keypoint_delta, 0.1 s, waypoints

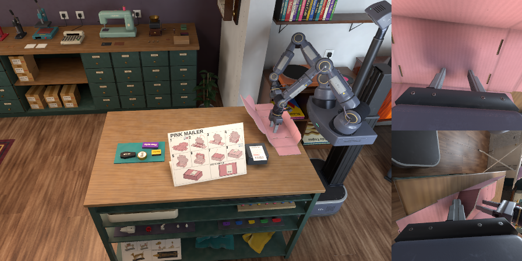R 602 1211 1643, 10 70 -70, 9 -71 -70, 0. L 533 1234 1442, -2 100 0, 14 0 -99, 54. Base. Camera 1249, 0 66 75, 100 -1 0

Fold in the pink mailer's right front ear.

R485497467496503504496496498 L505514500503499496503499505 B500500501
